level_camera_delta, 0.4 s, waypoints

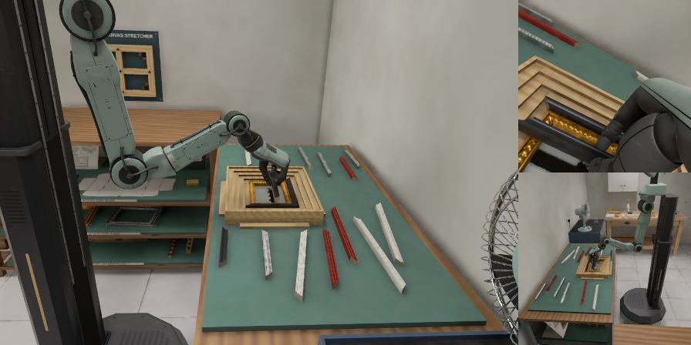R 71 529 1142, 3 98 18, 100 -3 1, 3, tips 19 40 148, 22 71 150, 8 54 76, -14 52 68. Base. Camera 614, 1 40 92, 100 -4 0

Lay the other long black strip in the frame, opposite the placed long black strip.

R497498499500500499497t504517495i502483494m500499500r500500500 B419500501
